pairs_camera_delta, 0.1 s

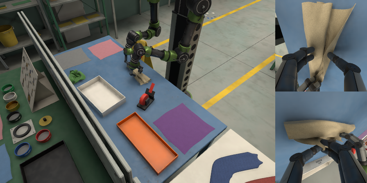R -62 -220 1448, 13 98 13, 81 -3 -59, 0, tips 0 -4 141, 12 6 144, -12 6 144. L -5 -149 1402, 17 46 87, -78 60 -17, 33, tips 0 25 145, 12 -25 147, -12 -26 146. Base. Camera 944, -3 -69 -72

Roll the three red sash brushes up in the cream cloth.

R: position x=+0 y=+0 z=+0 thumb thumb_x=+0 thumb_y=+11 thumb_z=-5 index index_x=+0 index_y=-10 index_z=-5 middle middle_x=+0 middle_y=-9 middle_z=-5 | L: position x=-3 y=+2 z=-1 grip=-7 thumb thumb_x=+0 thumb_y=-4 thumb_z=+0 index index_x=+0 index_y=+5 index_z=+0 middle middle_x=+0 middle_y=+4 middle_z=+0 | base forward=+0 left=+0 turn_left=+0.0
